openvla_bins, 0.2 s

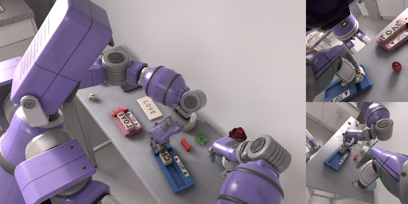R 193 191 802, -2 70 71, -45 -64 62, 24, tips 15 20 124, 15 75 125, 6 43 74, -10 40 66. L 24 154 963, -2 70 71, 90 -30 32, 12, tips 16 -28 124, 15 -66 125, 7 -45 62, -10 -43 56. Base. Camera 1718, 1 -70 -72

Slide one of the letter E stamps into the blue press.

128 128 128 128 128 128 64 128 128 128 128 128 128 128 128 128 128 128 128 130 133 126 128 128 128 0 128 128 128 128 128 128 128 128 128 128 128 128 128 128 128
